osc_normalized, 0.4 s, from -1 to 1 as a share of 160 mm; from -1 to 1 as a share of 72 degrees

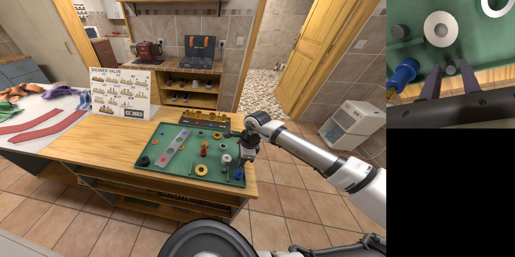R 625 -100 889, 1 0 -100, 100 6 1, 31. Base. Camera 251 21 1381, 72 19 -67, 25 -97 0

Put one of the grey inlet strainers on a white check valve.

[0.000, 0.000, 0.000, 0.000, 0.000, 0.000, 1.00, 0.000, 0.000, 0.000]
